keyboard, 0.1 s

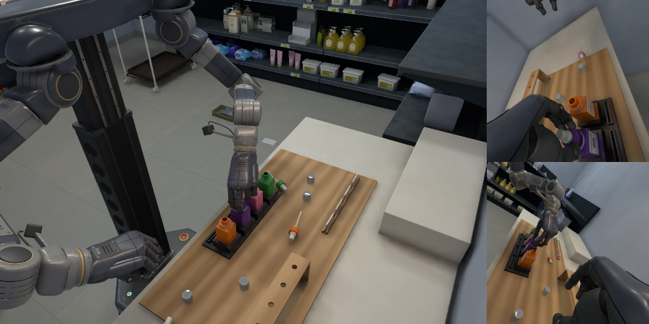R -213 574 405, 27 94 21, 75 -34 56, 25, tips 15 19 125, 15 74 126, 6 44 74, -10 40 66, -22 39 59. L -45 684 684, 1 100 1, 16 -1 99, 19, tips 16 -31 124, 24 -64 125, 6 -65 125, -10 -41 58, -21 -40 52. Base. Camera 803, -3 63 78, 100 5 0

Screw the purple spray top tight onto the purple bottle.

R> x1 L> e11 x15 little 0 -1 -1
